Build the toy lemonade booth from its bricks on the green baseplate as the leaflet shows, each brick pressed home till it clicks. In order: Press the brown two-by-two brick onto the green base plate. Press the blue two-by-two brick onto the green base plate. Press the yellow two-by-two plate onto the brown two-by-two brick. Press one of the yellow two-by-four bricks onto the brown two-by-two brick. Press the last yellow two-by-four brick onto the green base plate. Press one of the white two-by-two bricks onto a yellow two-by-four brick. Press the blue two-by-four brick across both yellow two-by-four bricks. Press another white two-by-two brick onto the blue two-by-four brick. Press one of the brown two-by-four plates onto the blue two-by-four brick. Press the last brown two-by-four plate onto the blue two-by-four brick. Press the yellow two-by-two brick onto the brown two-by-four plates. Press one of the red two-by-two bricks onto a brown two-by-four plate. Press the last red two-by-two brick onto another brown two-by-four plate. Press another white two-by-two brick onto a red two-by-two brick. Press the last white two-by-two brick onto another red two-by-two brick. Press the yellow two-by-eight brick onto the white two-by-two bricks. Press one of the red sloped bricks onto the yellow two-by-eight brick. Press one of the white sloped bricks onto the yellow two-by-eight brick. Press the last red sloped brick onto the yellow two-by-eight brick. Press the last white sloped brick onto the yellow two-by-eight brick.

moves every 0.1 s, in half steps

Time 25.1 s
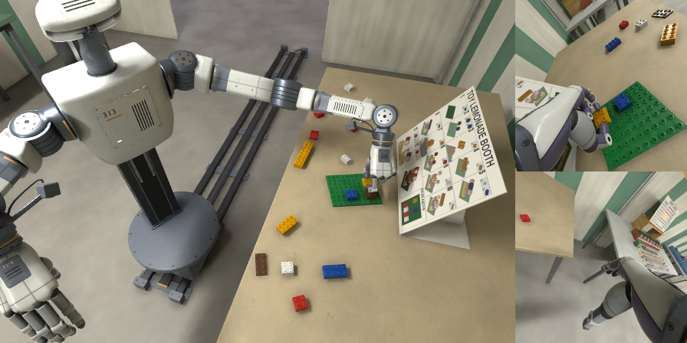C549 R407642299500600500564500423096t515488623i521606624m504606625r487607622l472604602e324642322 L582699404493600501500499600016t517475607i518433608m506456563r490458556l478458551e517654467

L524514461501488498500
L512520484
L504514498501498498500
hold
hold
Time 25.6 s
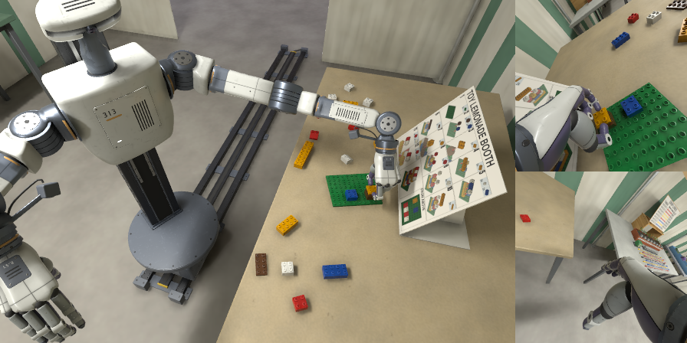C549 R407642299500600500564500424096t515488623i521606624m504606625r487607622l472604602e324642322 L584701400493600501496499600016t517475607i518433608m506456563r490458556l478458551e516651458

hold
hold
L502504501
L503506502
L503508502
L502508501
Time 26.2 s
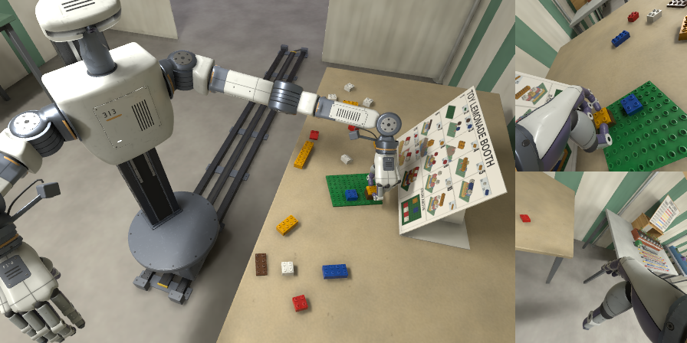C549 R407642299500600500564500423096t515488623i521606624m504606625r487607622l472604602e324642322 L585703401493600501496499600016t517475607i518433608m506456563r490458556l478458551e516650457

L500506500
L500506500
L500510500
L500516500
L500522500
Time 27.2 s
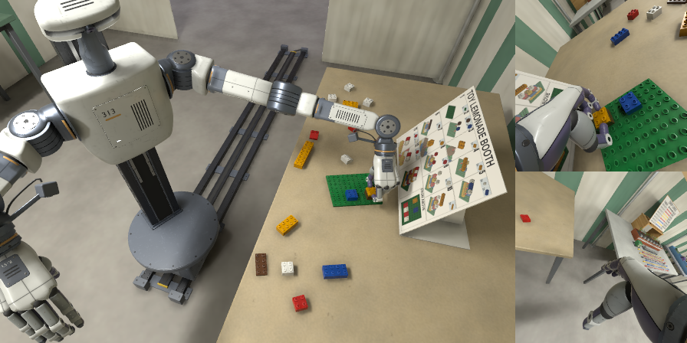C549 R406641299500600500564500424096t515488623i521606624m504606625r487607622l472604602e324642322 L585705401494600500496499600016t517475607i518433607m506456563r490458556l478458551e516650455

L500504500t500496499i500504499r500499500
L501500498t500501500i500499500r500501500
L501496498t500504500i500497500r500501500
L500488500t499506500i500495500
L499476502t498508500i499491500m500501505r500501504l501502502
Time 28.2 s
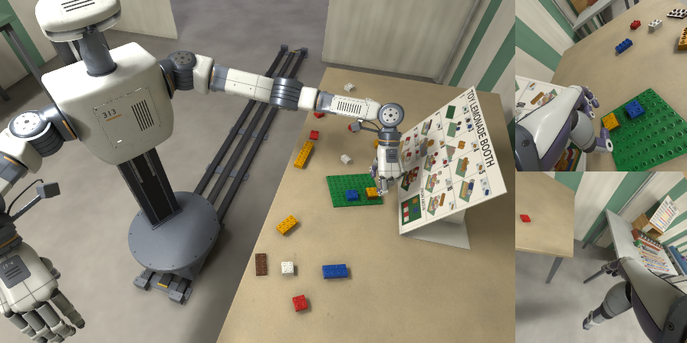C549 R407642299500600500564500423096t515488623i521606624m504606625r487607622l472604602e324642322 L585693401494600500496500600028t516483607i516424608m506457573r490460564l478460557e517649459

Lr500500502
hold
Ll501500501
Ll501501502
Lt500500501i500499502m500500501l501500501
Lt501504508i500493510m499499512l500500501
Lt502514515i502482516m498486534
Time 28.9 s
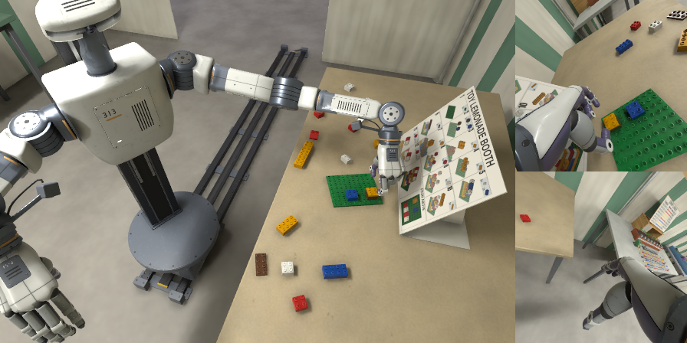C549 R407642299500600500564500423096t515488623i521606624m504606625r487607622l472604602e324642322 L585693401494600500496500600033t517486612i516418616m506457583r490460566l479461560e517649459

Lt498523514i504476512m499456546
Lt499523507i507481505m501443535
Lt499513501m502456514
Lt500505500m501477501
Lt499503500i501500500
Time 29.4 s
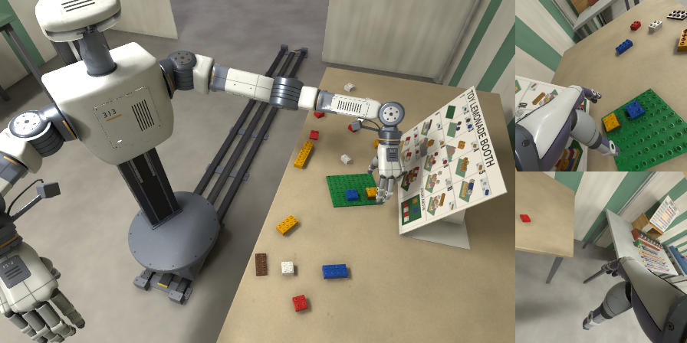C549 R407642299500600500564500423096t515488623i521606624m504606625r487607622l472604602e324642322 L585693401494600500496500600096t516511623i523394624m506396625r490460566l479461560e517649459

hold
hold
hold
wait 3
L500488507500496500500t500489501i500506500m500506500
L501476517500490500500t500483501i500512500m500512500e505506545
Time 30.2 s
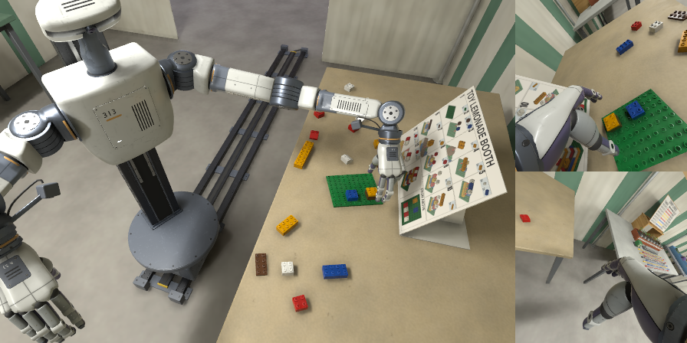C549 R407642298500600500564500423096t515488623i521606624m504606625r487607622l472604602e324642322 L585691401494600500494499600091t515506624i523401626m506398625r490460566l479461560e517649460

L502476534500478500500t500484501i500512500m500512500
L502484546500470500500t500486500i500512500m500512500
L502492555498464499500t500494500i500512500m500512500
L502496558498460499500t500495500i500505500m500511500
L501500559500460500500t500496500i500504500m500505500
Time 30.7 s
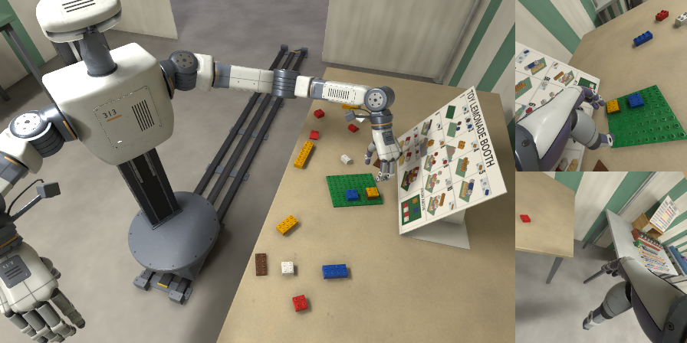C549 R407642299500600500564500424096t515488623i521606624m504606625r487607622l472604602e324642322 L585688414495600499466500594057t515490624i523417625m506417625r490460566l479461560e517654482

L501502559500460500500t500499500i500501500m501500500
L501504559500460500500t500493500i500505500m500502500r500500499l500500499
L503504560500460500500t500500501i501500500m500501500r499500500l501500500
L504504559500460500500t500491499i500505499m500505499r500500499l500500499
L504504559501460498500t500501500i500499500m500501500r500500501l500501500
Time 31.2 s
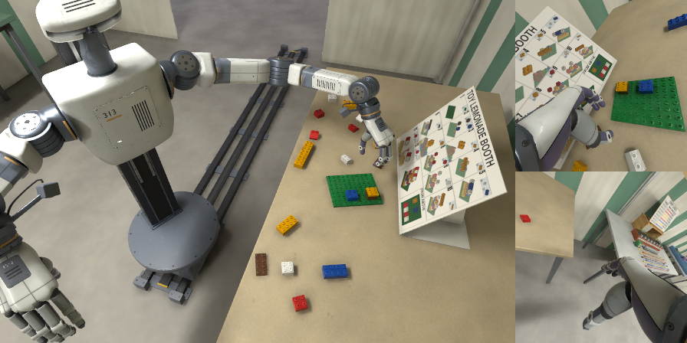C549 R407642299500600500564500424096t515488623i521606624m504606625r487607622l472604602e324642322 L586689428496600497436500577046t515483624i524422625m506421625r490460566l479461559e514654501

L502504558501460498500t500502500i500499500
L501504559500458500500l500500501
L501504559500460500500
L503504560500460500500
L503504560500460500500r500500499
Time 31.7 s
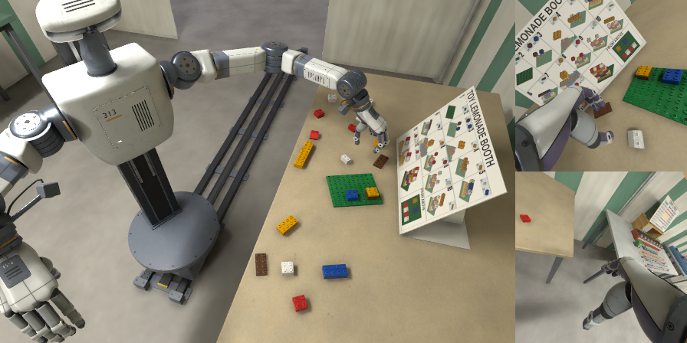C549 R407642299500600500564500424096t515488623i521606624m504606625r487607622l472604602e324642322 L587690443498600496414500550051t515486625i524420625m506420625r490460567l478461560e509648515

L501504559500460500500
L502504558501460498500
L502504558503460499500
L503504560502458501500
L503504560502460501500
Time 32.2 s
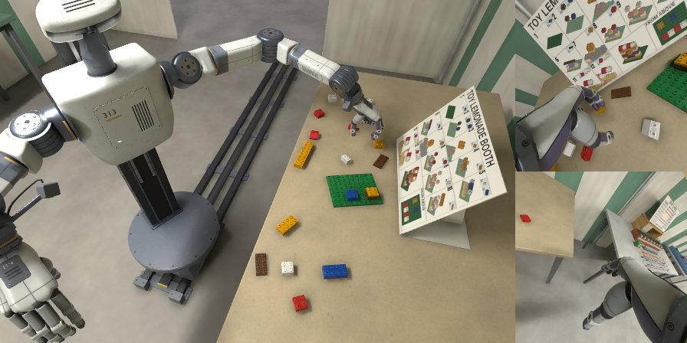C549 R407642299500600500564500423096t515488623i521606624m504606625r487607622l472604602e324642322 L587691458500600497402500517052t515486625i524420625m506420625r490460566l478461560e505640523

L503504560502460501500
L502504558500460500500
L502504558500460500500
L501504559503460499500
L503504560503460499500
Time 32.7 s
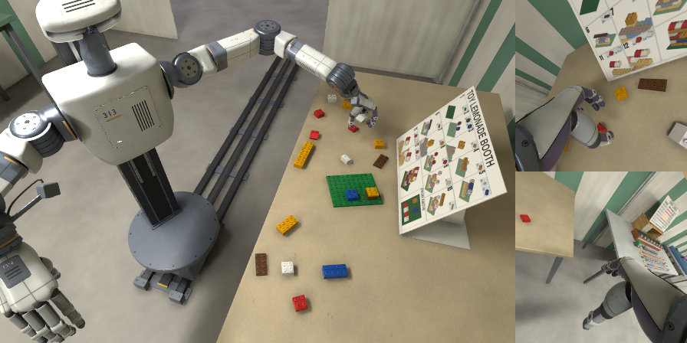C549 R407642299500600500564500423096t515488623i521606624m504606625r487607622l472604602e324642322 L588692473501600498401500483052t515486625i524420625m506420625r490460566l478461560e503635527

L503504560502460501500
L504504559502460501500
L502504558502460501500
L502504558502460501500
L502504558502460501500
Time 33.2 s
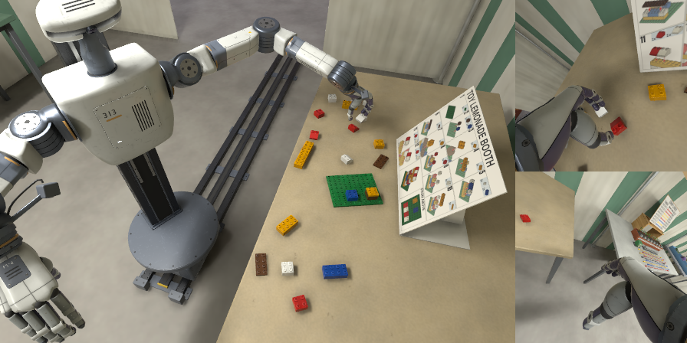C549 R407642299500600500564500423096t515488623i521606624m504606625r487607622l472604602e324642322 L589693488501600499413500450052t515486625i524420625m506420625r490460566l478461560e502633528

L504504559502460501500
L502504558500460500500
L502504558500460500500
L501504559502460501500
L503506560502460501500
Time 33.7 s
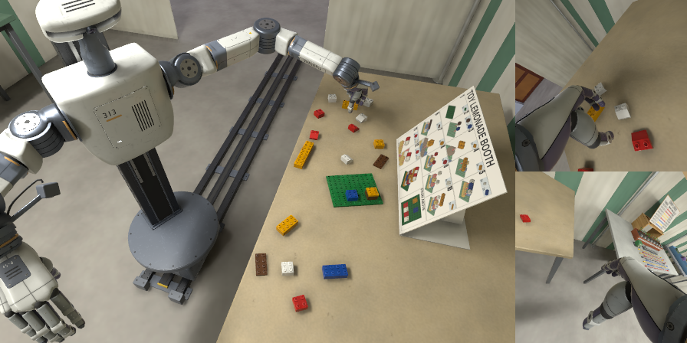C549 R407642299500600500564500424096t515488623i521606624m504606625r487607622l472604602e324642322 L589694502501600499436500423052t515486625i524420625m506420625r490460566l478461560e502633527

L504506559502460501500
L502506558502460501500
L502508555502460501500
L502510550502464501500
L503510542502470501500
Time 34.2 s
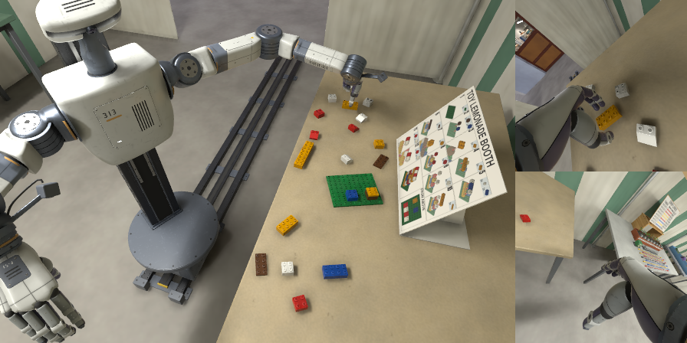C549 R407642299500600500564500423096t515488623i521606624m504606625r487607622l472604602e324642322 L590696516500600500464500407052t515486625i524420625m506420625r490460566l478461560e504638525

L501510529500480500500
L501510517500488500500
L499508509
hold
hold
hold
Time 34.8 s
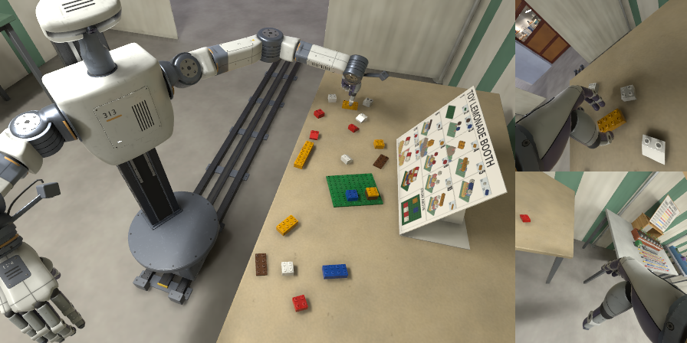C549 R407642299500600500564500423096t515488623i521606624m504606625r487607622l472604602e324642322 L590698519500600500472500404052t515486625i524420625m506420625r490460566l478461560e505640523

L500516500t500495500i500505500m500505500
L500532500502498501500
L500538500t500495500i500505500m500505500
L502528501t500496500i500505500m500505500
L500516500t500496500i500504500m500505500
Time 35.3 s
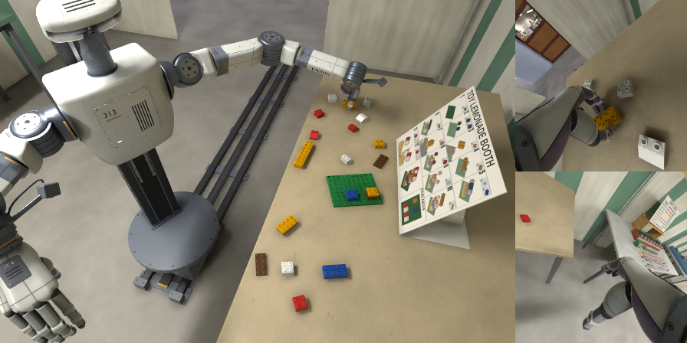C549 R407642299500600500564500424096t515488623i521606624m504606625r487607622l472604602e324642322 L590704520499600501473501404038t515480625i524427625m506427625r490460566l478461560e505643522

Lt500496500i500504500m500505500
Lt500495500i500504500m500505500
Lt500495500i500504500m500505500
Lt500495500i500504500m500505500
L500496500t500500499i500505500m500499500
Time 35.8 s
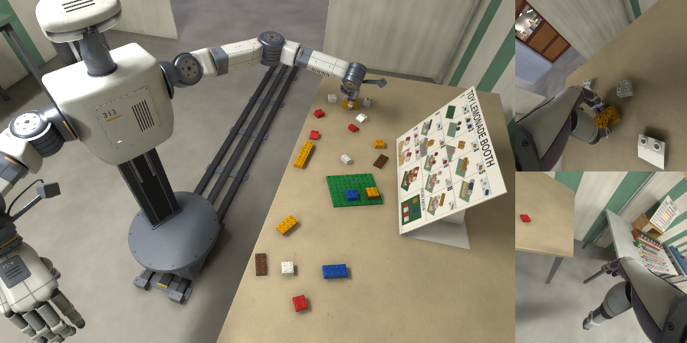C549 R407642299500600500564500424096t515488623i521606624m504606625r487607622l472604602e324642322 L590705519499600501472501404029t515476625i524432625m506433626r490460566l478461560e505643522

L501482498t500492498i500502499m500503498l501500499
L500466496500504500500t502478494i499507498m500509496r500500498l501500497
L499460486499514497500t503467488i498513495m499515494r500500497
L497464475498526499500t503466487i498516495m499516494r500500497l501500497
L494472464500534500500m499517493r500500497l501500497
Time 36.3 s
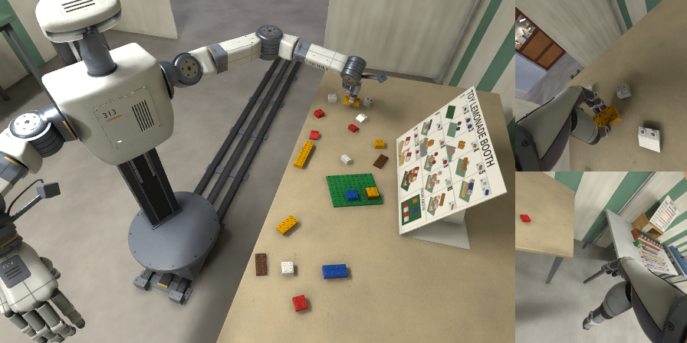C549 R407642299500600500564500423096t515488623i521606624m504606625r487607622l472604602e324642322 L590697516500600500461500408026t515473624i524433625m506433625r490460563l479461556e504638525

L495480455500540500500r500500497
L496486449500542500500r500500497l500500498
L495490447500542500500r500500497l500500498
L495496447500540500500
L495500447498542499500r500499498l500499498
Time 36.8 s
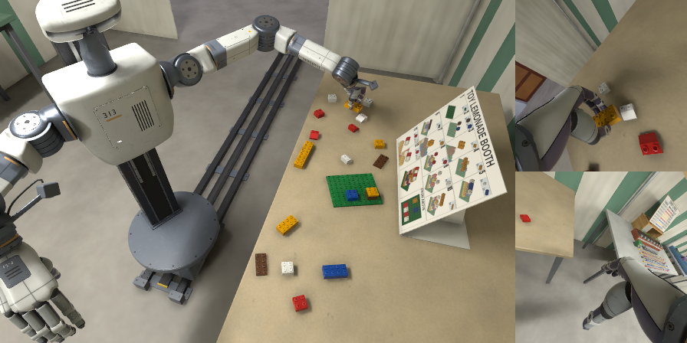C549 R407642299500600500564500423096t515488623i521606624m504606625r487607622l472604602e324642322 L589694503501600501431501427025t515473624i524433625m505433625r491460558l479461553e501632528

L495500447497540501500
L495500447499540502500
L494500445500542500500r499499499l500499499
L496500446498542499500
L495502447498542499500
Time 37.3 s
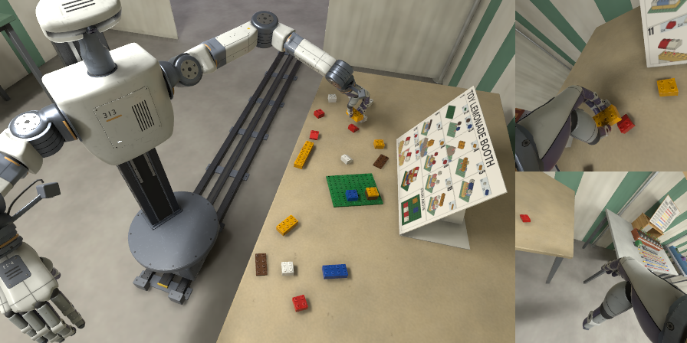C549 R407642299500600500564500423096t515488623i521606624m504606625r487607622l472604602e324642322 L587694490501600500410501456025t515473624i524433625m505433625r490459557l478459551e500629529

L495502447500540500500r500499499l500499499
L495502447500540500500
L496500446498542499500
L496500446498542499500
L495500447500542500500
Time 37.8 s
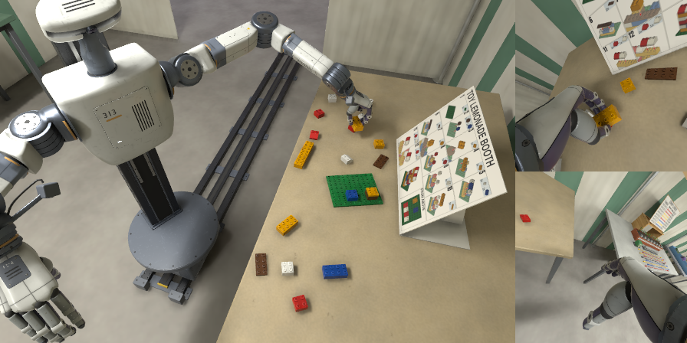C549 R407642299500600500564500423096t515488623i521606624m504606625r487607622l472604602e324642322 L586695476501600500400501490025t515473624i524433625m505433625r490458556l478458551e500629529

L493502446500542500500
L494502445497542501500
L496500446497540501500
L496500446498540499500
L495502447500542500500
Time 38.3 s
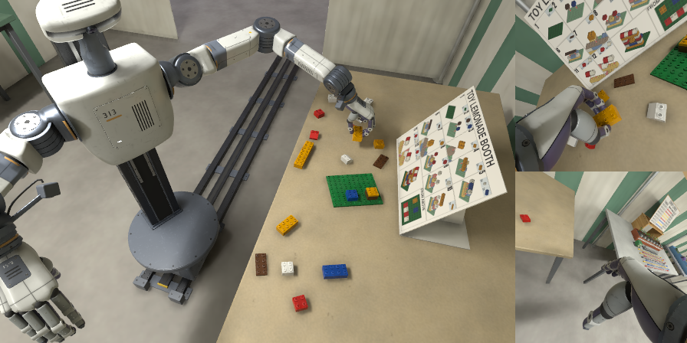C549 R407642299500600500564500423096t515488623i521606624m504606625r487607622l472604602e324642322 L584695463501600499403501526025t515473624i524433625m505433625r490458556l478458551e502633528

L495502447500542500500
L496502446500540500500
L496502446498540499500
L495500447498542499500
L495500447500542500500e516528474
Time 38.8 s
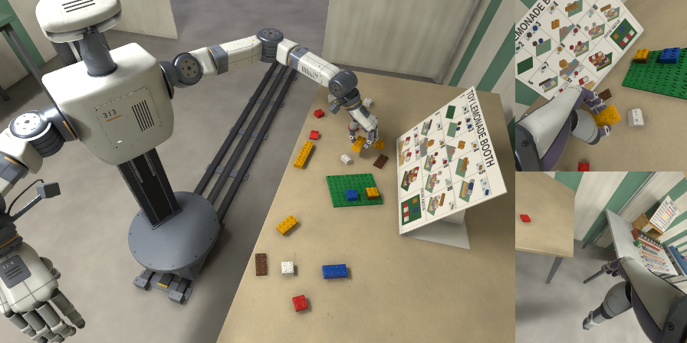C549 R407642299500600500564500423096t515488623i521606624m504606625r487607622l472604602e324642322 L583695450501600499419501558025t515473624i524433625m505433625r490458556l478458551e505640523

L496500446500542500500
L496500446499542502500i497517495m500516494r500499500
L495502447499542502500
L493502446500542500500
L494502445500540500500
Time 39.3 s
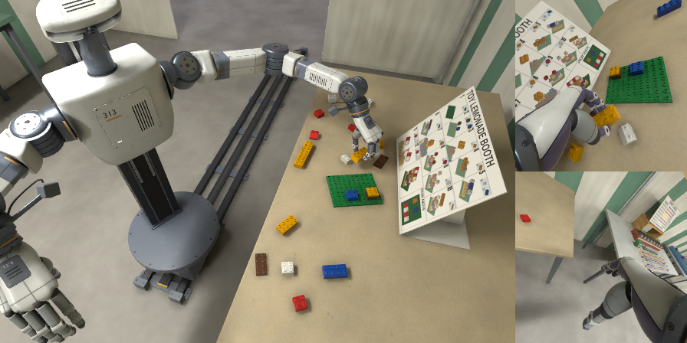C549 R407642299500600500564500423096t515488623i521606624m504606625r487607622l472604602e324642322 L582696436499600499445501583025t515473624i523433625m506433625r490457556l478458551e509649514

L496502446500540500500
L495502447500540500500
L495502450498538499500
L496502467498526499500
hold
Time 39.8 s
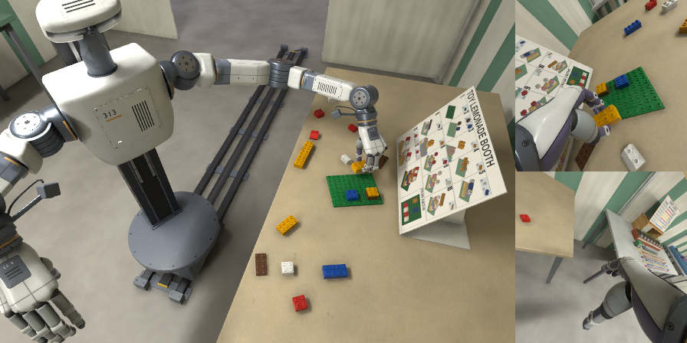C549 R407642298500600500564500423096t515488623i521606624m504606625r487607622l472604602e324642322 L581696425499600498471501596025t515473624i523433625m506433625r490457556l478458551e513655501

hold
hold
L500500500
L500500496502502501500
L498502480502516501500
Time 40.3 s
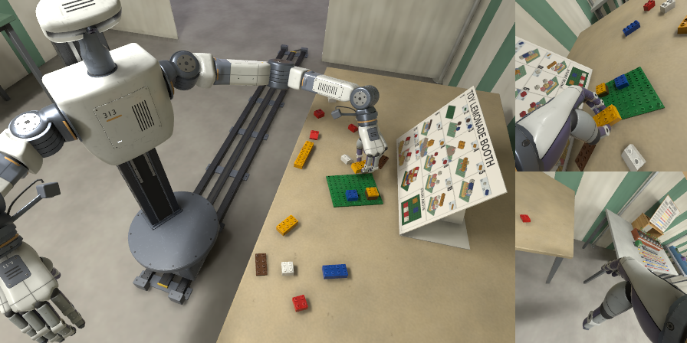C549 R407642299500600500564500424096t515488623i521606624m504606625r487607622l472604602e324642322 L581696425499600499472501596025t515473624i523433625m506433625r490457556l478458551e514655500

L497506463500530500500
L495508455500534500500
L497510463500528500500
L497514477500518500500
L498518492
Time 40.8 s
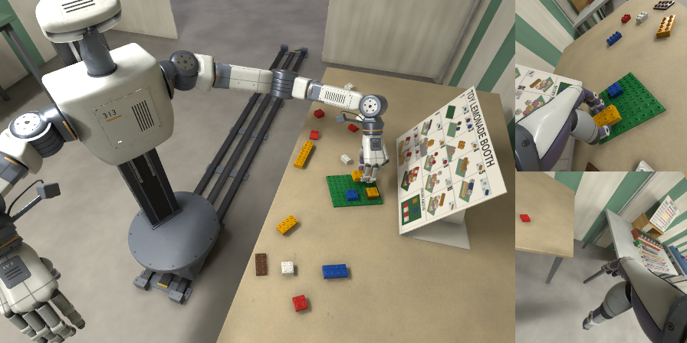C549 R407642298500600500564500423096t515488623i521606624m504606625r487607622l472604602e324642322 L580699416499600499494501600025t515473624i523433625m506433625r490457556l478458551e516658487

L499514497
Lt502468488i499517494
hold
hold
L501502503498502499500
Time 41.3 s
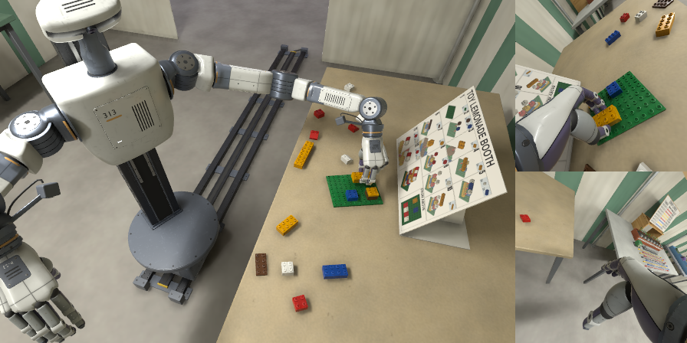C549 R407642299500600500564500424096t515488623i521606624m504606625r487607622l472604602e324642322 L580700416499600499495501600025t514473624i524433625m506433625r490457556l478458551e516658487

L500506504
L500508504498502499500
L500508500
L500508500
L500508500
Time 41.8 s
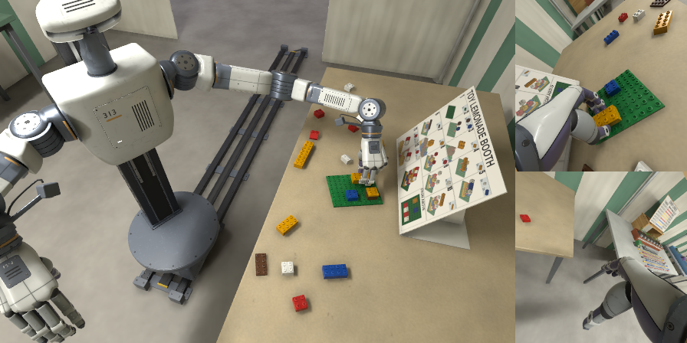C549 R407642299500600500564500423096t515488623i521606624m504606625r487607622l472604602e324642322 L580702417499600498496502600025t514473624i524433625m506433625r490457556l478458551e515659487

L500514500
L500522500
L500536500t504468488
L502546501
L502548501t504467487i498515496
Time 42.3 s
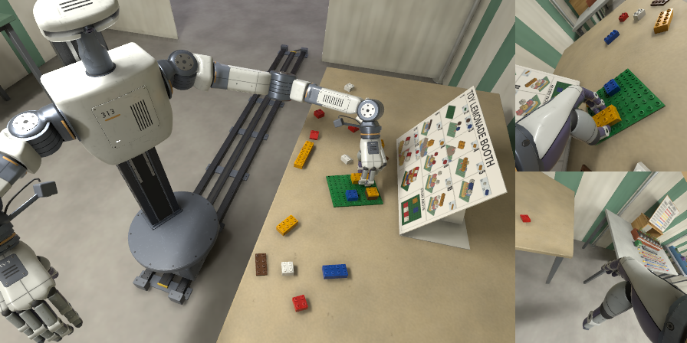C549 R406641299501600500564500423096t515488623i521606624m504606625r487607622l472604602e324642322 L580703417500600496495504600025t514474624i524434624m506434624r490457556l478458551e515660487

hold
L502546501
hold
hold
L502510501
L502482501
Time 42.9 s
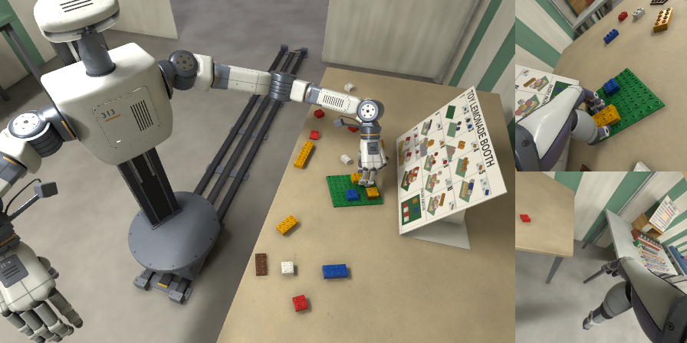C549 R406642299500600500564500423096t515488623i521606624m504606625r487607622l472604602e324643322 L580703417500600497496503600026t514474624i524434625m506433625r490457556l478458551e515660487

L502472501
L499466502
L496484502
L498504499
L501514498
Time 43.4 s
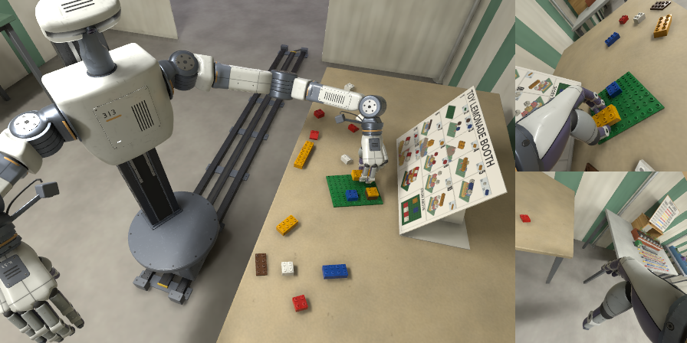C549 R407642299500600500564500423096t515488623i521606624m504606625r487607622l472604602e324642322 L580700417499600498496502600026t514474624i524433625m506433625r490457556l478458551e516659487

hold
L500500500
hold
hold
L500508500498496496500
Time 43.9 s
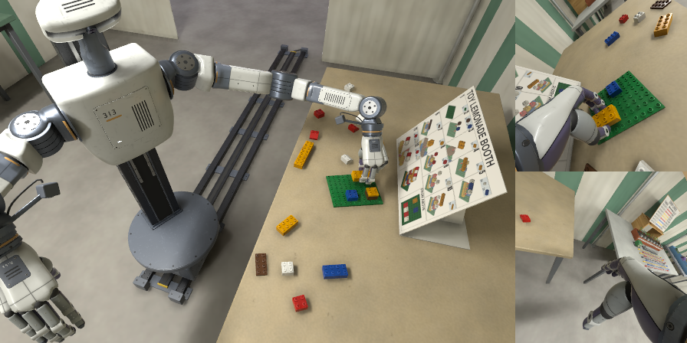C549 R407642299500600500564500423096t515488623i521606624m504606625r487607622l472604602e324642322 L580700417499600498496502600026t514474624i524433625m506433625r490457556l478458551e515659487

L498514499497494493500e493502526
L497514501497494493500
L498508499
L501508498
L501508498
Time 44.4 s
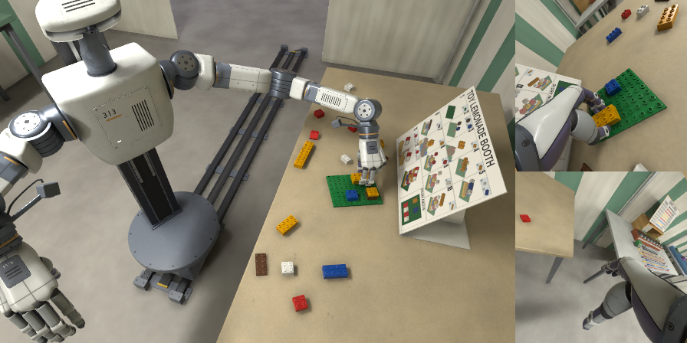C549 R407642299500600500564500423096t515488623i521606624m504606625r487607622l472604602e324642322 L580703416503600496492504600026t514474624i524433625m506433625r490457556l478458551e515659491

L500516500
L499522502
L499536502
L500546500i498515495m500517493
L500548500
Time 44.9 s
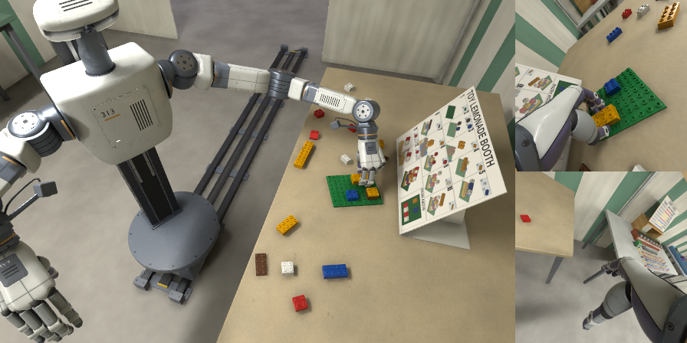C549 R406641299501600500564499424096t515488623i521606624m504606625r487607622l472604602e324642322 L580704416504600495492506599025t514473624i524433625m507433625r490457556l478458551e514660491

hold
hold
hold
hold
L500554500503502507500t505463484i497517494m498518492
L500558500t506462483i497518494m498519492
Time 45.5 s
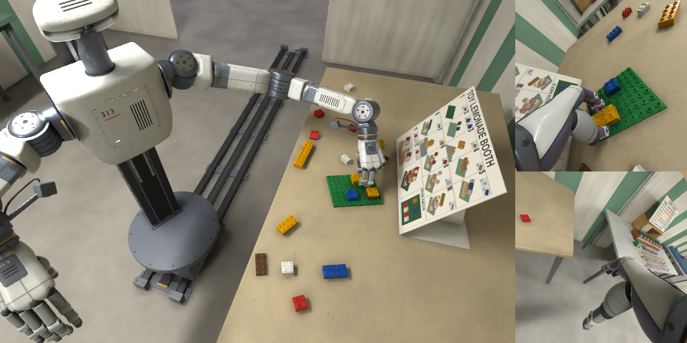C549 R406641299501600500564499424096t515488623i521606624m504606625r487607622l472604602e324642322 L580704416504600495491505600025t514473624i524434625m507433625r490457556l478458551e514660490

L500560500t506461483
hold
hold
L502530501t505470490i499514496m500515495
L502506501t501489498i500505499m500505499
